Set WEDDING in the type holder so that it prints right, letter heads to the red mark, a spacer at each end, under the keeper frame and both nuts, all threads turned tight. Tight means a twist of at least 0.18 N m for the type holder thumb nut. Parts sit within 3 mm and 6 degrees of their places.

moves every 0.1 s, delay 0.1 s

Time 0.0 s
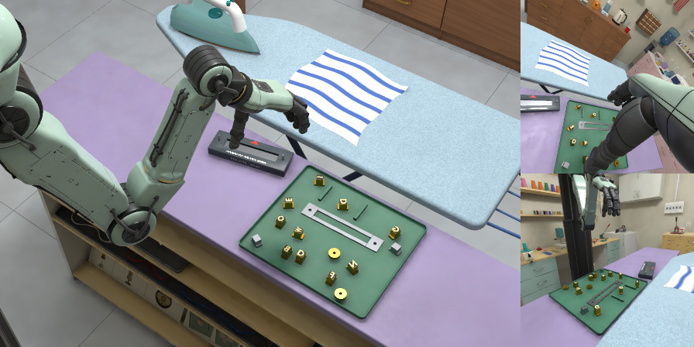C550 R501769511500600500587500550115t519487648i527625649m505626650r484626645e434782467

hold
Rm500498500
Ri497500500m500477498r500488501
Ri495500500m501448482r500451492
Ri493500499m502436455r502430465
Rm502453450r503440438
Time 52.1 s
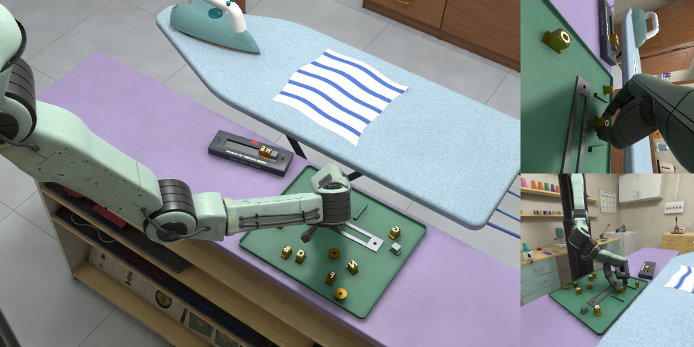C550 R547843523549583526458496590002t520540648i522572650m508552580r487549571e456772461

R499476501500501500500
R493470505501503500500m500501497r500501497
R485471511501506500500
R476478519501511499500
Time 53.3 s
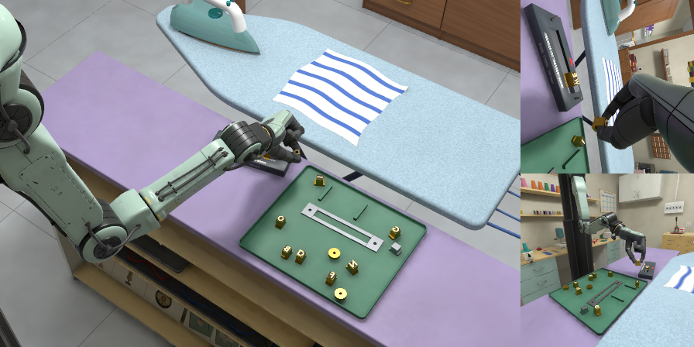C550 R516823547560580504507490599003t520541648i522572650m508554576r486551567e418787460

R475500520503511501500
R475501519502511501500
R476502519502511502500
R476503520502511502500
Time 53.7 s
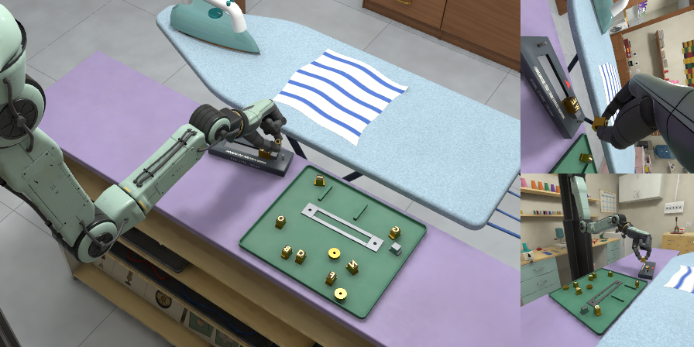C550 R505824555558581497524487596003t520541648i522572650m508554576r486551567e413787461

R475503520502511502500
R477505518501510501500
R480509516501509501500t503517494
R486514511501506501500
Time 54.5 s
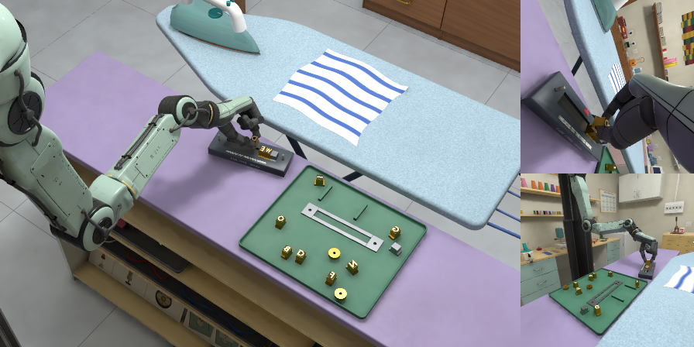C550 R494832564555583488541486590004t520540648i522572650m508554576r486551567e412787466

hold
R500504500501501499500
R501509499502501499500
R501510499502501499500
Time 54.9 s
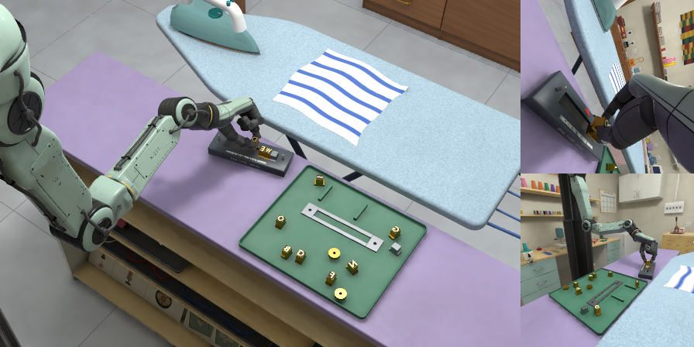C550 R494834564555583489542484589004t520540648i522572650m508554576r486551567e412787466

R501508499502501499500
R500506500502501499500
R500505500
R500503500
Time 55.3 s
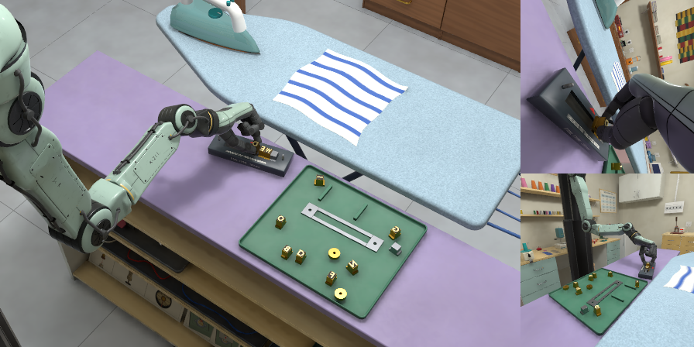C550 R494837564556582490543481588004t520540648i522572650m508554576r486551567e411787465

R500502499
R500502499
R500501498
R499500498499500500500
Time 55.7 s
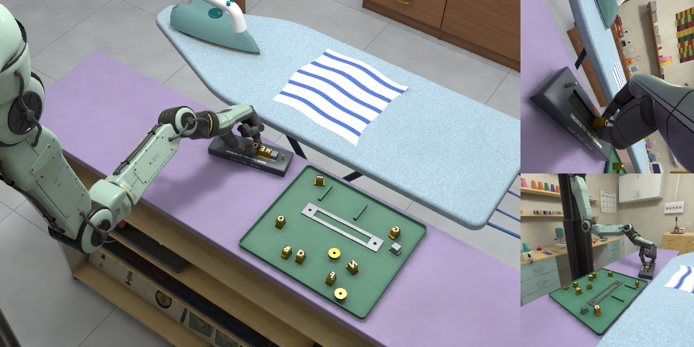C550 R494838563556582490543481588004t520540648i522572650m508554576r486551567e411787465

R499500499498500501500
R500502501496500502500
R501503502494500502500t504517495
R501502502494500502500
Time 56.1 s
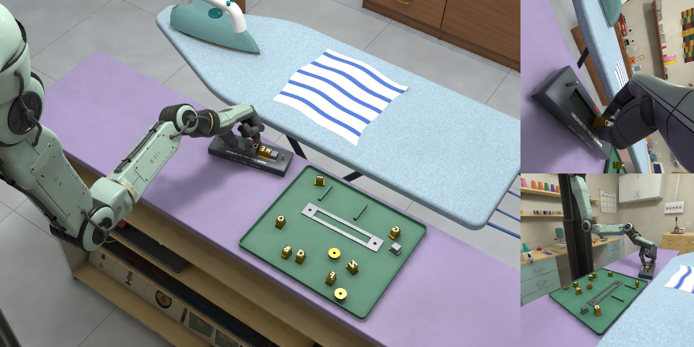C550 R494839564555582486543487589003t521541648i522572650m508554576r486551567e412786467

R502501501495500502500
R503500500
R504500499
R502501499
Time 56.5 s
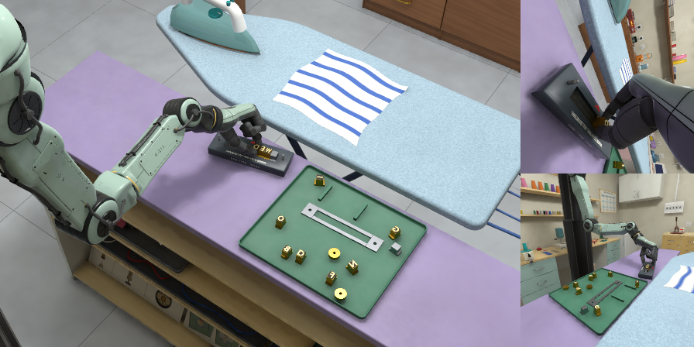C550 R495839564553583482543492590004t522540648i522571650m508554576r486551567e414786470

R501501500
hold
hold
Rt501513496i501486495
Rt500505499i500495499
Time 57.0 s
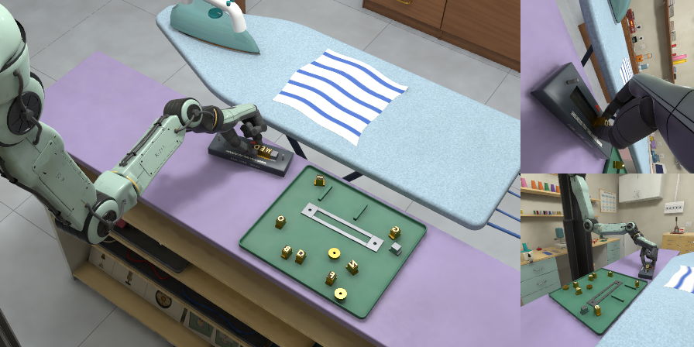C550 R495839564553583482543492590004t521540648i523571650m508554576r486551567e414786470

Rt500499500i500501500
hold
Rt501499500
Ri500501500
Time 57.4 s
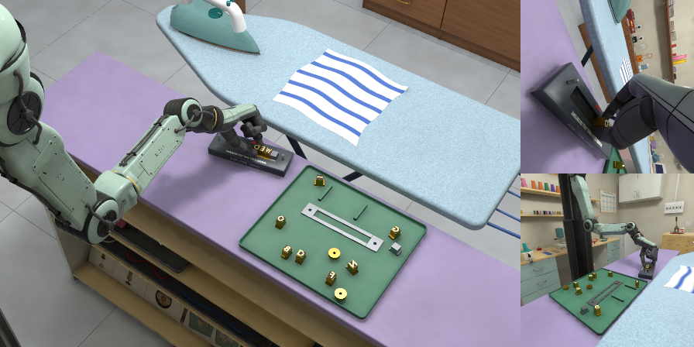C550 R496839564553583482543492590007t521538649i522573650m508554576r486551567e414786470

Rt501497500i500503500
Rt500494500i499507500m500498503r500499503
Rt499492500m500498508r500499506
Rt498493500i498503500m500498509r501499506
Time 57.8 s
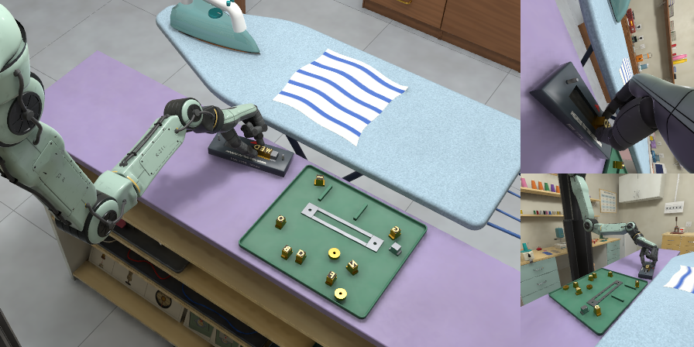C550 R496839564553583482543492590011t521535648i522578650m508553577r486551569e414786470

R500499500t498495500m500499508r501499507
R500488500m499500506r500499506
R501476498501500500500t500501501m499500503r500499505
R504471490503500499500t500503501m500501502r500499503
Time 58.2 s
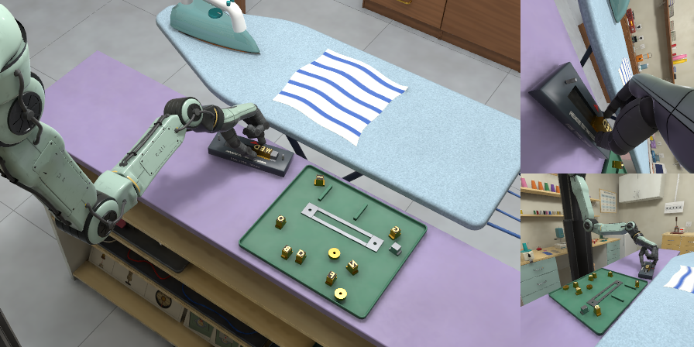C550 R496836564553583482543492590018t519529648i520580650m508552587r486549578e414786469

R508472480507499498500t500503500m500501502
R514479467512498497500
R519485455515497497500
R521489450514498497500
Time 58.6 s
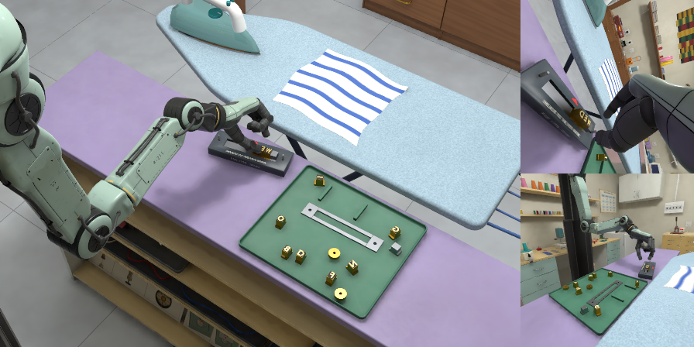C550 R500825553556583495540478589015t519532649i520580650m508553589r487548580e408788455

R521492449511500497500
R519495449506501497500
R518497449502502498500
R518500449498504500500
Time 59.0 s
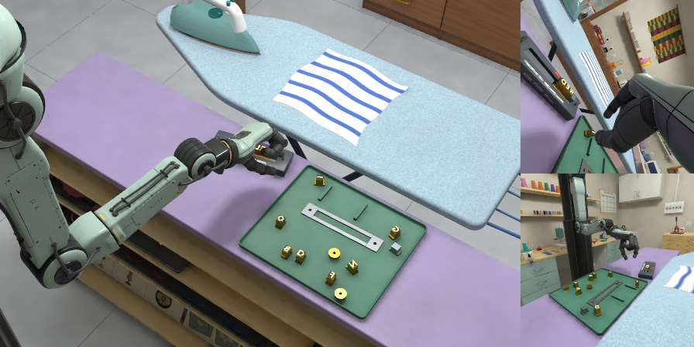C550 R509822531559581507539465585015t519532649i520580650m508553590r487548580e398789445

R517503449495505501500
R516506449493505503500
R514509450490506505500
R513512453487507506500
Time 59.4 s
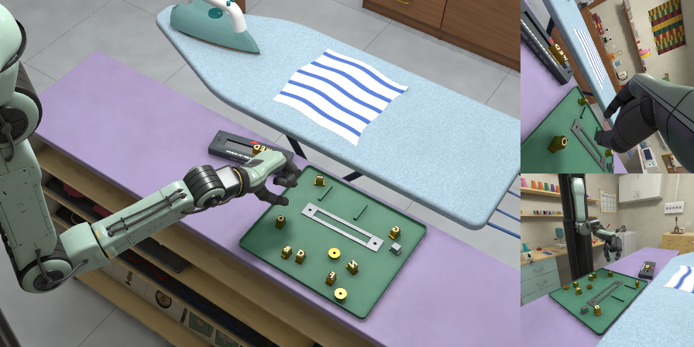C550 R515823508556583498545472585015t519532649i520580650m508553590r487548580e395789445

R512516456486507507500
R509518463487507507500
R506519473489506506500
R503521485
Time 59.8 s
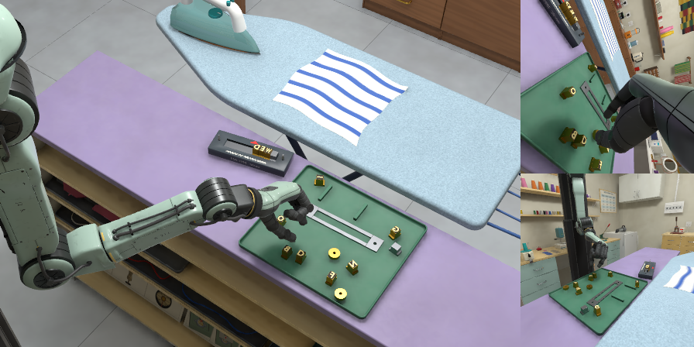C550 R519830490547586478555492583015t519532649i520580650m508553590r487548580e399789447

R501521495497501501500
R500513499
hold
hold
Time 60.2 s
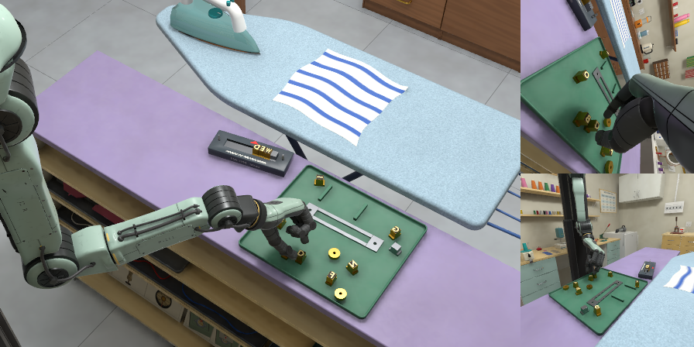C550 R519837487545585473556497583015t519532649i520580650m508553590r487548580e399789447

hold
R501507499
R503513498500499500500
R504514498
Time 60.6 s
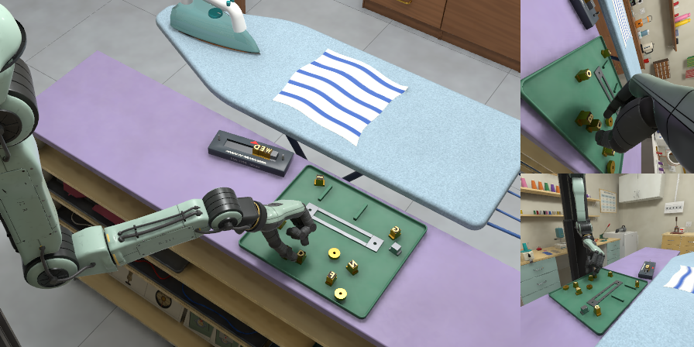C550 R520840486545585473556497583015t519532649i520580650m508553590r487548580e400789447

R503512498500499500500
R502507499
hold
hold
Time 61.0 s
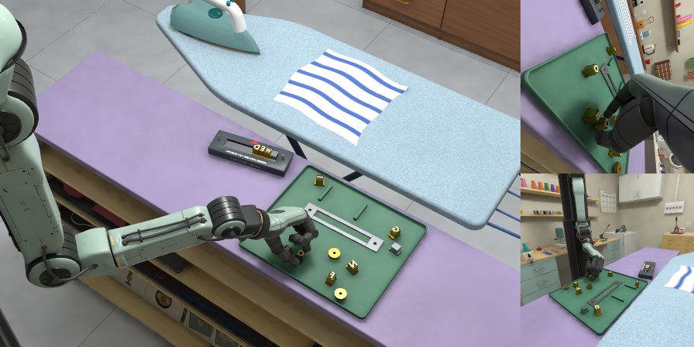C550 R521843486545585474555497584015t519532649i520580650m508553590r487548580e400789447

Rt500501500i500497500
Rt500504500i501494500
Ri501494500
Rt500504500i501494500
Rt500504500i500494500
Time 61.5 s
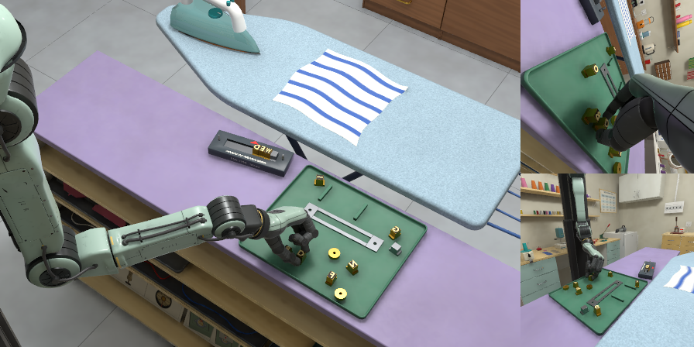C550 R521843486545585474555497584008t519536649i521574651m508553590r487548580e400789447

Rt500504500i500499499
Rt500501500
Rt501506498i502491497m500500499r500500499
Rt501513496i502483496m500499496r500500496
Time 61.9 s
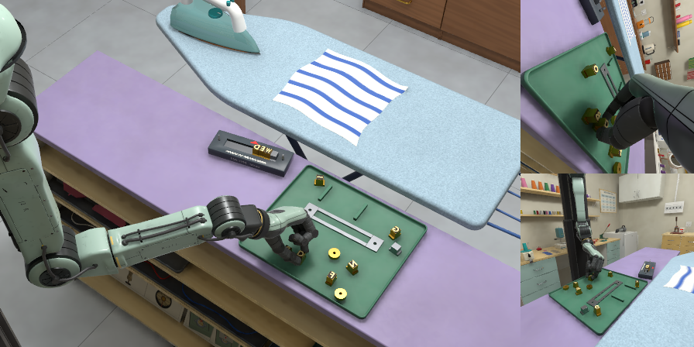C550 R521843486545585474555497584005t519538649i521572650m508553590r487548579e400789447

Rt502518494i503479493
Ri503481493m500500496r500500496
Rt502519494i503481493m500500496r500500497
Rm500500496r500500497
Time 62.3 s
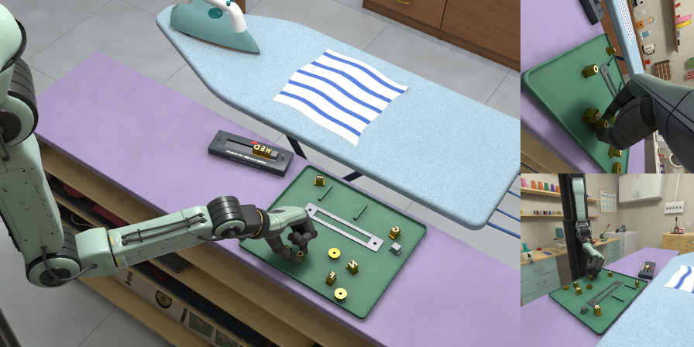C550 R521843486545585474555497584004t519538648i522569650m508552584r487548574e400789447

Rm500500496r500501497
hold
R500498500m500500496r500501497
R500490500
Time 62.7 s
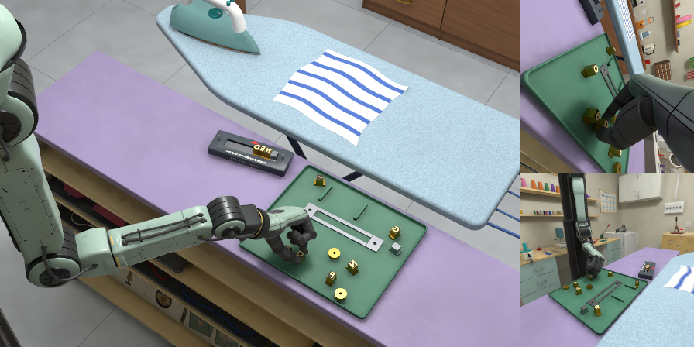C550 R521843486545585474555497584004t519538648i521569650m508553580r487549571e400789447

R500482500m500500497r500501497
R500480500500497500500m500501497
R499484499500494501500
R500491499501490502500r500502499
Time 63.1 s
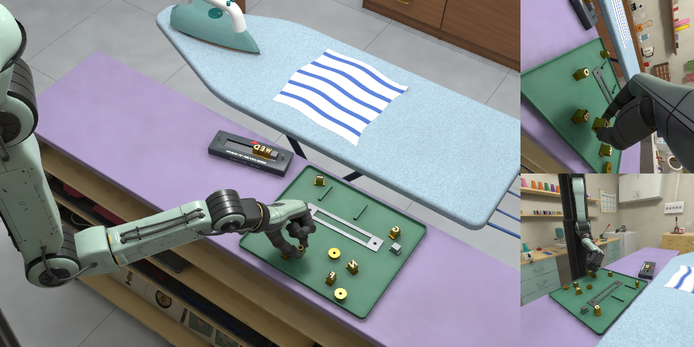C550 R521836486546586476551497586004t519538648i521569650m508553576r487550568e400789447

R500497499501486502500
R500500498500483502500
R500500498500483502500
R500500498501483501500
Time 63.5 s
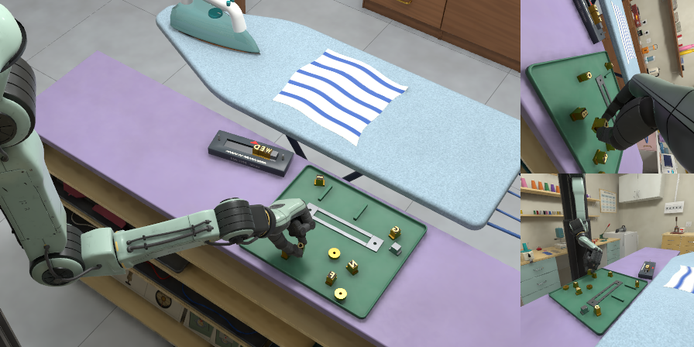C550 R521835486548587488529497596004t519538648i521569650m508554576r487552568e404789448

R499500498501483500500
R499500498500483500500
R500499498500483499500
R500500498500485499500
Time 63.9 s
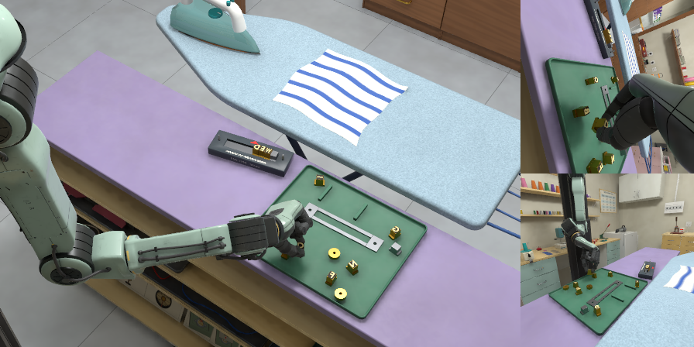C550 R520835486550586502503496600004t519538648i521569650m508554576r487552568e410789448

R500501499500488499500
R500506500500492499500
R500511500500495500500
R500513499
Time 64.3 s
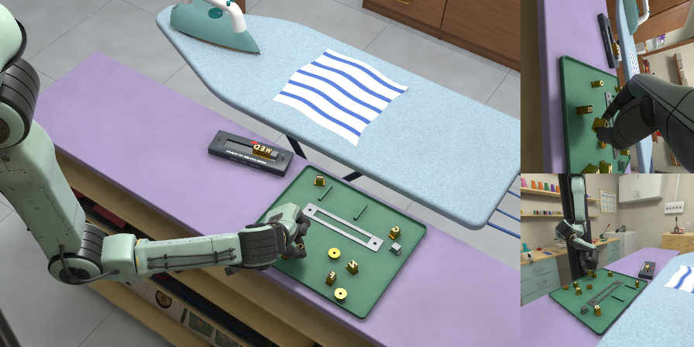C550 R520837486551586509489496599004t519538648i521569650m508554576r487552568e413788448

R500513500
R500513500
R499511500
hold
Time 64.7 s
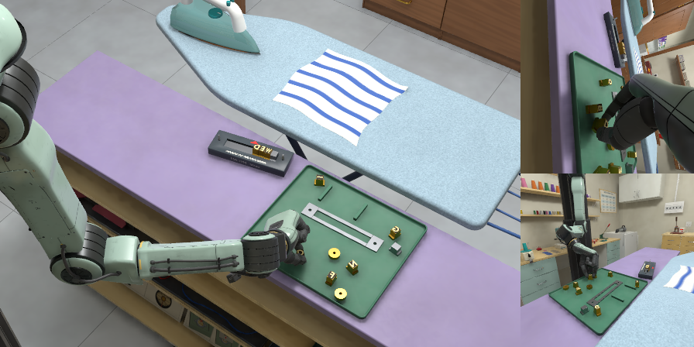C550 R521843486551586509489496599004t519538648i521569650m508554576r487552568e414788448

hold
R500500500
hold
Rt502515496i502486496
Rt501505499i501495499
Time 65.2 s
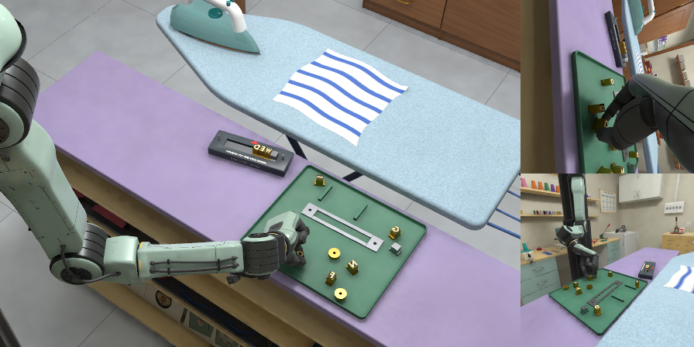C550 R520843486551586509489496599004t519538648i521569650m508554576r487552568e414788448

Rt500499500i500500499
Ri500500499
Ri500501500
Rt500500499i500501500
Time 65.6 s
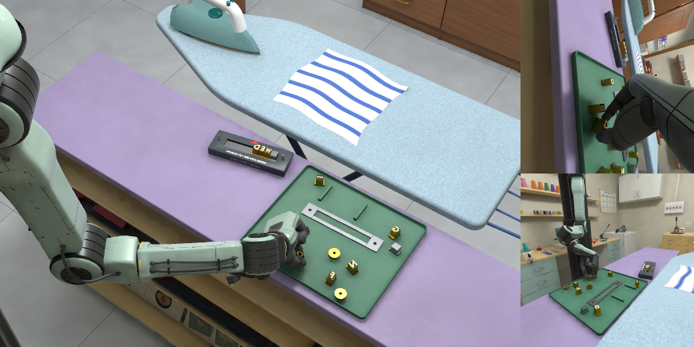C550 R520843486551586509489496599007t519536649i521571650m508553576r487552568e414788448

R500500500t500497500i499503500
Rt500493500i499509500m500499503r500498503
Rt500494500m500500505r500497507
Rt500498500i499505500m500497507r500497508
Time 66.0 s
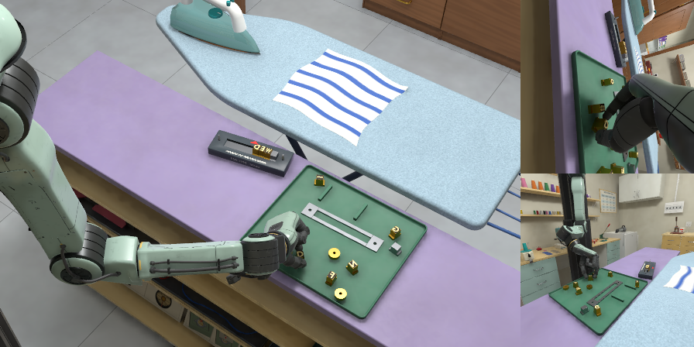C550 R520843486551586509489496599016t519530649i521578650m508553579r487550571e414788448

R500498500t500502500m500500508r500498507
R500488500500501500500r500499505
R499479500501503500500m500501505
R499482500504508502500r500500502
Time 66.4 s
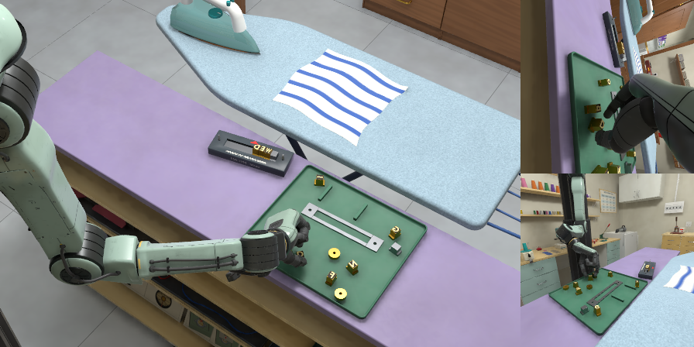C550 R520838486551586508491496599015t519532649i520580650m508552586r487548578e412788448

R499490500507512504500m500500503
R499495500508515504500
R499498500508516504500
R499499500507516504500
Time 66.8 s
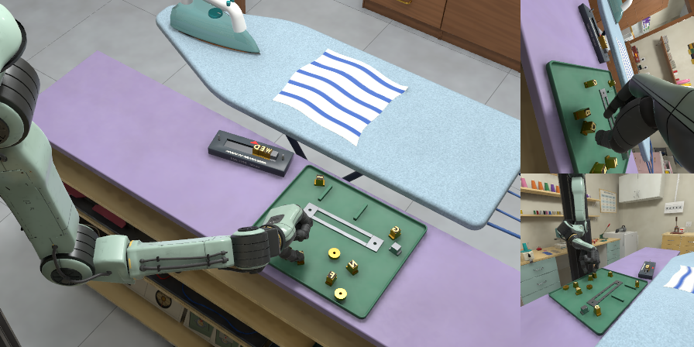C550 R520835486547588508513485598015t519532649i520580650m508552589r487548579e408789448

R499498500507515504500
R499498500507515503500
R499499500507516503500
R499499500507516503500
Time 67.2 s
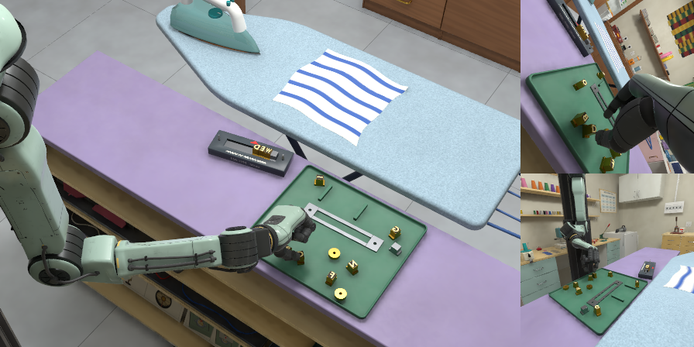C550 R519835485543590506537476590015t519532649i520580650m508552589r487548579e402789448

R498499500507516503500
R498498499507517503500
R499498500506517503500
R499500500506516502500
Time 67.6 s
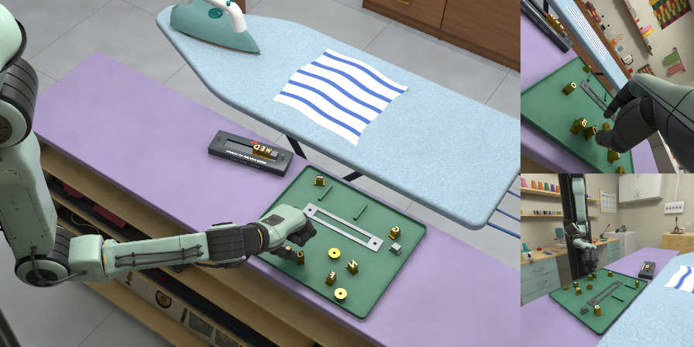C550 R519834485540592505560470574015t519532649i520580650m508552589r487548579e396789447

R499500500506516502500
R498499499506516502500
R499499500506515502500
R498500500506514501500
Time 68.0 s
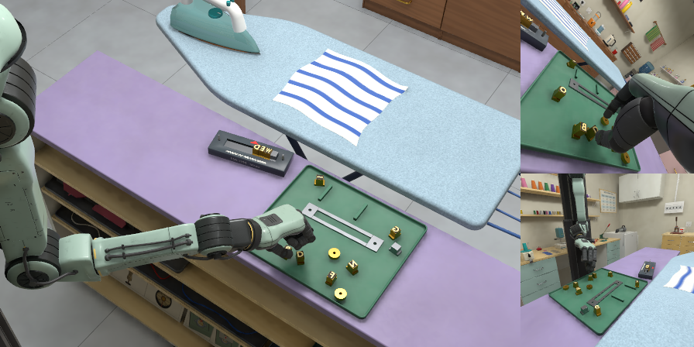C550 R518834485538593505577466554015t519532649i520580650m508552589r487548579e391788446

R499499500505514501500
R499499500505513501500
R499500500505512501500
R499500500504512501500
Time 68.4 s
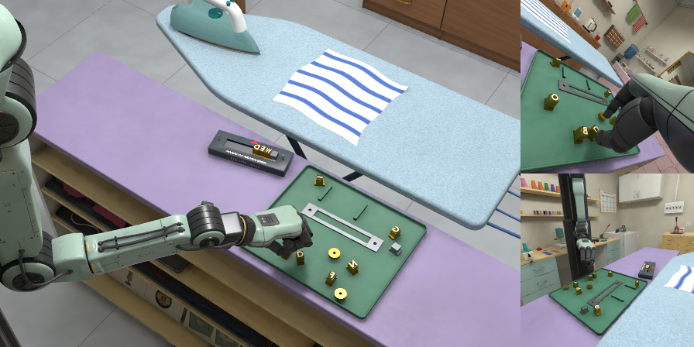C550 R517834485537593505586464535015t519532649i520580650m508552589r487548579e389788444

R499500500504512501500
R499500500505512501500
R499500500505512501500
R499500500504513501500
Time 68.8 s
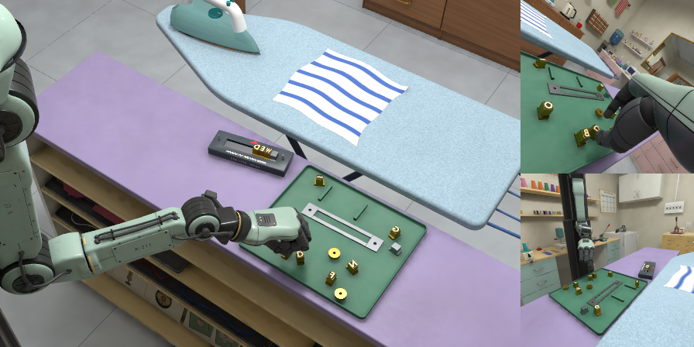C550 R517834485537593504592463516015t519532649i520580650m508552589r487548579e389788443

R499500500505514501500
R499500500506514500500
R499500500506515501500
R498500500506516501500
